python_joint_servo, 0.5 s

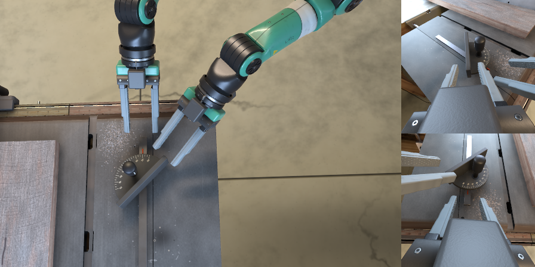R joints -20 25 69 19 -50 -29, 505 53 50, 56 48 -68, 67 -74 3, 46. L joints -11 8 90 -12 -42 15, 510 135 68, 84 -2 -54, -2 -100 1, 40. Torso joints 557. Base. Camera 617 329 942, -20 -19 -96, -67 74 -1
right.servo_j([-0.353, 0.433, 1.198, 0.338, -0.868, -0.508])
right.gripper.move(0.046)
left.servo_j([-0.191, 0.136, 1.577, -0.208, -0.736, 0.254])
left.gripper.move(0.040)
torso.move(0.557)
base.move(0.000, 0.000, 0.000)

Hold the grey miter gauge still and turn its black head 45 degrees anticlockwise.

right.servo_j([-0.342, 0.325, 1.432, 0.324, -0.910, -0.473])
left.servo_j([-0.205, 0.063, 1.781, -0.199, -0.866, 0.236])
